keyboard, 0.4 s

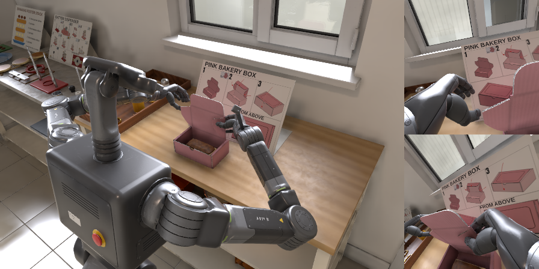R 27 689 996, -75 40 54, 58 0 81, 1, tips 17 36 123, 21 52 125, 4 52 124, -12 54 121, -27 51 108. L -121 691 1154, 58 82 4, -40 33 -85, 38, tips 15 -20 124, 21 -73 125, 4 -73 125, -12 -74 121, -27 -76 110. Base. Camera 826, -4 60 80, 100 6 0

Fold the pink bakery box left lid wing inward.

R> x1 ring 0 -2 -1 little 0 1 1 L> d1 s23
